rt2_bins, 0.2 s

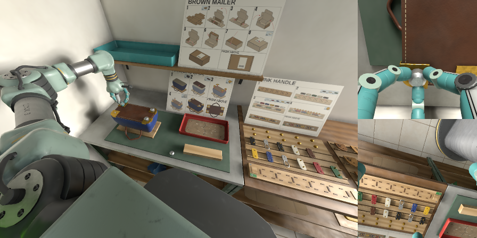R 329 -349 1117, 0 0 -100, 0 100 0, 142, tips 0 -82 147, 71 41 146, -71 41 146. L 410 620 958, 0 0 -100, -68 -73 0, 19, tips 0 17 146, 15 -9 146, -16 -8 146. Base. Camera 93 41 1406, 60 35 -72, 50 -86 0

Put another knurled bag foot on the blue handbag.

0 128 128 128 128 128 128 0 128 128 128 128 128 128 128 128 128 128 128 128 128 127 38 248 128 128 128 128 128 128 128 128 128 128 128 128
